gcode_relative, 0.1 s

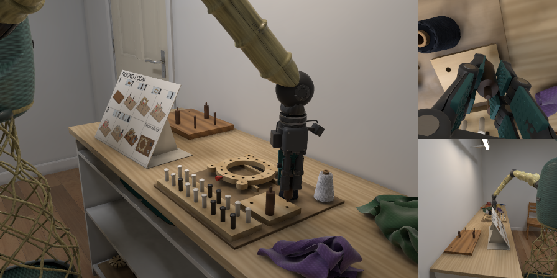R 584 -841 101, 0 0 -100, -53 -85 0, 18. Base. Camera -97 -1460 521, 55 77 -33, 81 -58 -1

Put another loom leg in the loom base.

G91 G1 X2.7 Y8.5 Z19.2 A0.2 B0.0 C-0.8 S9.1
